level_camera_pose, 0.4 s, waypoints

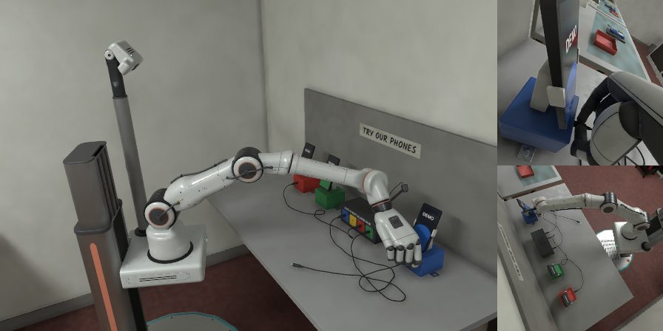R 457 862 1138, 13 99 3, 28 -1 -96, 0, tips 22 54 154, 26 78 157, 9 64 89, -15 61 79, -31 60 72. Base. Camera 1697, -3 38 92, 100 7 0
R614715535513599503528499404000t500500500i500500500m500500500r500500500l500500500 B500500500

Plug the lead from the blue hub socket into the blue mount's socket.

R617715536514599504528499404000t505518490i504481489r500500499l501500500
